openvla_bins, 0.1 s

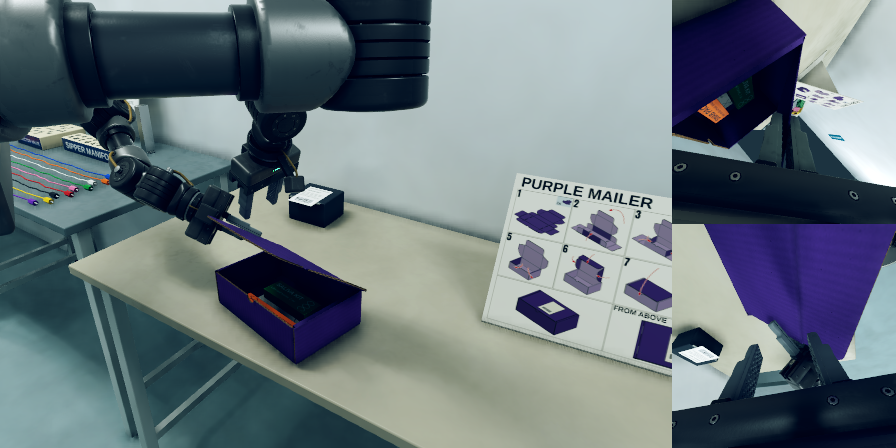R -138 -36 800, -24 63 74, -67 45 -60, 52. L -165 25 898, 89 45 6, 45 -89 5, 6. Base. Camera 567, 2 -89 -45

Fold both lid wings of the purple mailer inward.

128 128 128 128 128 128 121 128 128 128 128 128 128 12 128 128 128
